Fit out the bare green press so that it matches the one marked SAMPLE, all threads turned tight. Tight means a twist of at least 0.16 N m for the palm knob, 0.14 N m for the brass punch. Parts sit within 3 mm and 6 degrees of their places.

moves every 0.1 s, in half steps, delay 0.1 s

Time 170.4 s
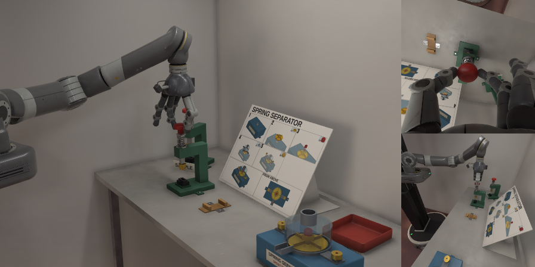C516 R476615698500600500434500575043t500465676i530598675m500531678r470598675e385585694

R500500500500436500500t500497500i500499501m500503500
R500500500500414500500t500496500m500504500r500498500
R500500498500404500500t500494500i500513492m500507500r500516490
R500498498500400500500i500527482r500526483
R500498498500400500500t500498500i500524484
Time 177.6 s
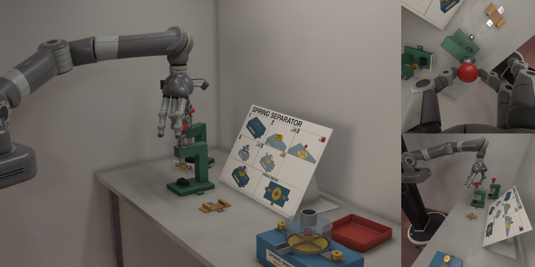C516 R476616698500600500457500410042t500466676i530595676m500531678r470595676e378557694

R500500500502600500500
R498500500502600500500e510558505
R498500500500602500500
R500500502500600500500
R500500502500598500500
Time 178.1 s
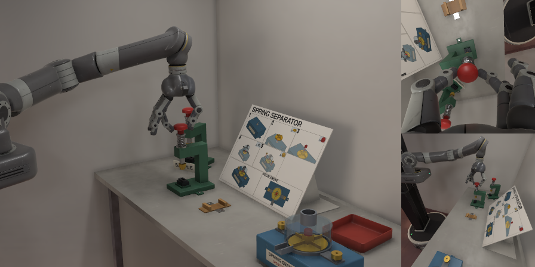C516 R476616698501600500401501487042t500466676i530595676m500531678r470595676e380573696

R500500500500596502500
R500500500502584502500
R500500500502568500500
R500500500500548500500
R500500500500530500500
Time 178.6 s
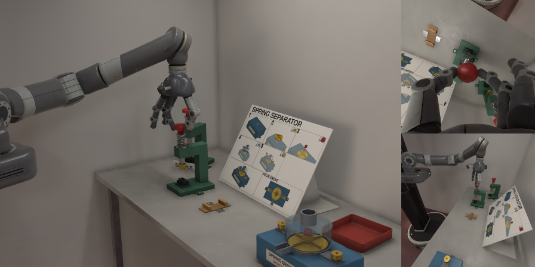C516 R476616698501600500425500566042t500465676i530595676m500531678r470595676e384583695

R500500500500514502500
hold
hold
Rt500506499m500490498
R500500500500494500500t500502499m500497499
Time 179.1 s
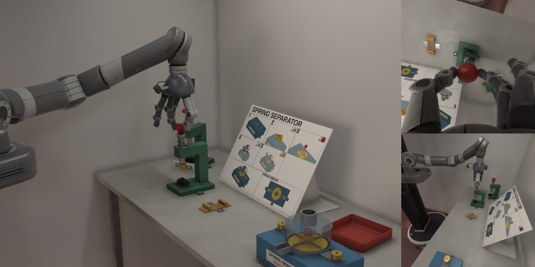C516 R476616698500600500435500576042t500465676i530595676m500531678r470595676e385584694

R500500500500480500500t500499500m500501500
R498500500500460500500t500498500m500502500e496492502
R498500500500432500500t500497500m500503500
R500500500500408500500t500496500m500504500
R500498500500398500500t500493500i500513493m500507500r500514492
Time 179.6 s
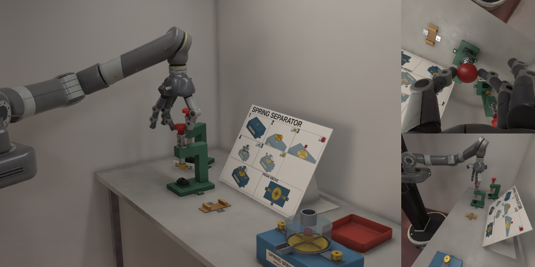C516 R476616698500600500414500551047t500463676i530595676m500533678r470595676e383582695

R500498498500394500500i500520489r500519489
R500500498500394500500t500498500r500520488
R500500498500394498500i500516489r500517488e488450499
R500498500500394498500i500511492r500511491
R500498500500394500500i500509493r500507494
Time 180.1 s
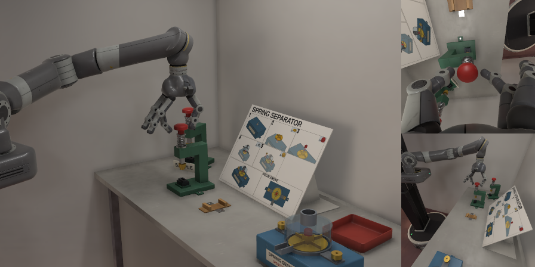C516 R476616698500600501412500453059t500457676i530615664m500539678r470617664e379566695

R502498500500394500500r500504497e495446490
R502500498500394498500
R500500500500394498500i500501499r500501499
R500498500500394500500e499448482
R502498498498396500500
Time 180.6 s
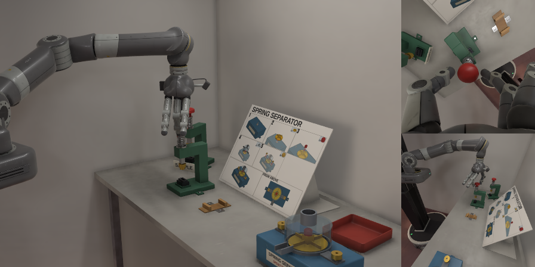C516 R476616698500600501497501400059t500458676i530624658m500540678r470624657e378550692

R502498500500396500500
R500498502500394500500e503450476
R500498500500394498500
R500500500500394500500e505456474
R500498500500394500500
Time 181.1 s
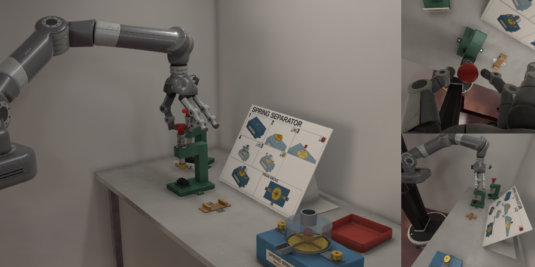C516 R477616698500600500584500446059t500458676i530624657m500540678r470625657e379536685

R500500500500394500500
R500498500500394500500e511464471
R500498500500394500500
R500500500500394500500
R498500500500396500500
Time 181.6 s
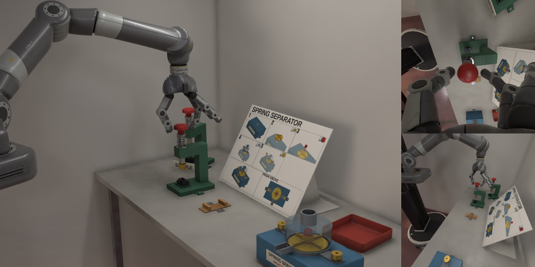C516 R477616698500600500589500546059t500458676i530624657m500540678r470625657e383525677

R498500500500394500500e513474471
R500500500500394500500
R500500500500396500500
R500498500500396500500
R498498500500398500500e515482471
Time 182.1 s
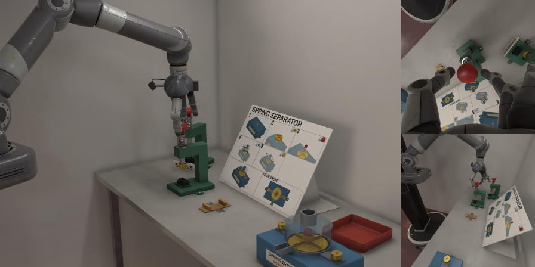C516 R476616698500600500506500600059t500458676i530624657m500540678r470625657e388516667

R498500500500410500500
R500500500500426500500
R502500498500448500500
R500500498500468500500
R498500500500484500500
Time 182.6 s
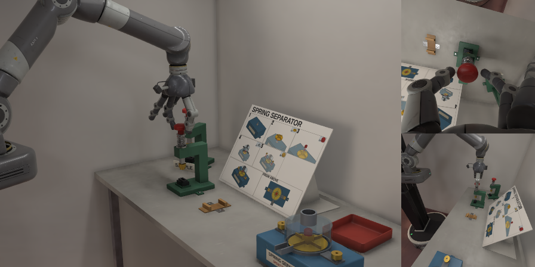C516 R476616698500600500433500574059t500458676i530624657m500540678r470625657e392513660

hold
hold
hold
hold
Rt500505500m500494500
hold
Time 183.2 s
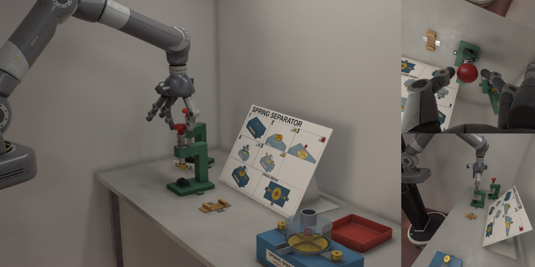C516 R476616698500600500428500569059t500458676i530624657m500540678r470625657e392512660

Rt500505500m500494500
Rt500505500m500494500
Rt500505500m500494500
R500500500500502500500t500505500m500494500
R500500500500518500500t500502499m500495498
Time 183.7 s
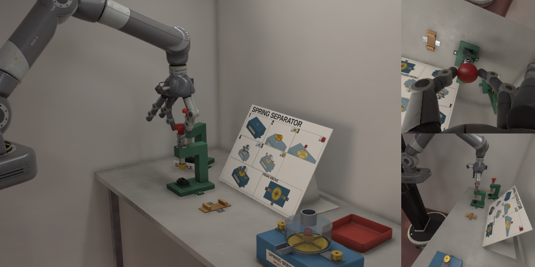C516 R476616698500600500428500570045t500464676i530624657m500532679r470625657e392512660

R500500500500540500500t500507498i500495504m500488496r500495505e489508517
R500500502500568500500t500512497i500493506m500481494r500493506
R500500502500592500500t500513497i500493506m500480494r500493506
R502498500500602500500t500513497i500492506m500480494r500490508
R502498500500604500500i500492506r500493505e480522535
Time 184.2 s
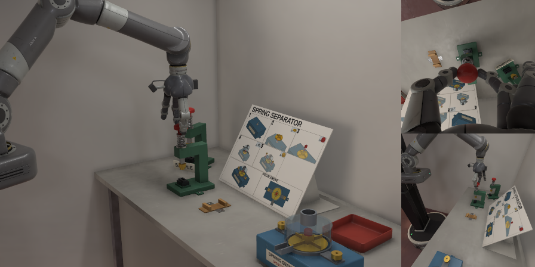C516 R476616698500600500481500598042t500465676i530618663m500530678r470615665e389515664

R500498500500606498500i500492506r500495503
R500498500500606498500i500492505
R500498498500606500500i500492505r500501499e484528533
R502500498500604500500i500493504r500503498
R500500500500604500500i500492504
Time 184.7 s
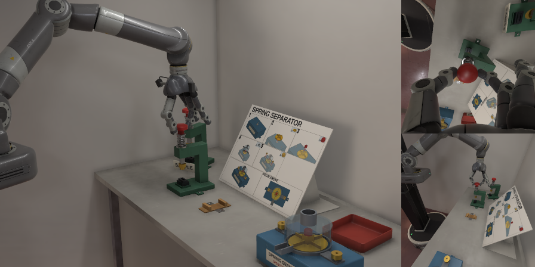C516 R477616698500600499574500567042t500465676i530606671m500530678r470603673e384521674

R500498500500606500500e486536533
R500498498500606500500i500494503
R498498500500604500500i500495502e486542533
R500498498500604500500
R500500498500604500500
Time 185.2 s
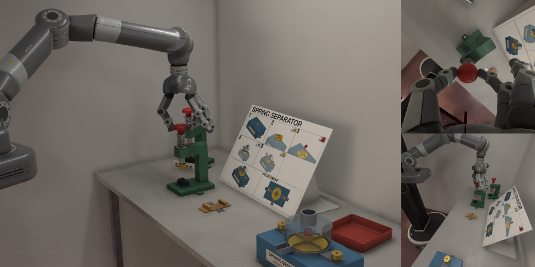C516 R477616698499600499596500471042t500465676i530596676m500530678r470604673e380532683

R498500500500606500500e489546527
R498498500500606500500
R498498500500606500500e493552524
R498500500500604500500
R498500500500604500500
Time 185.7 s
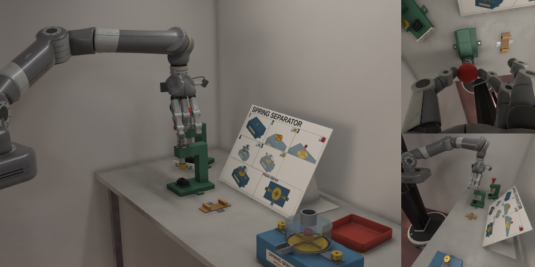C516 R476616698499600500524500403042t500465676i530595676m500530678r470604673e378545690

R498498500500606500500e499554516
R500498500500606500500
R500500500500604500500
R500500500500604500500e507556510
R498500500500606500500
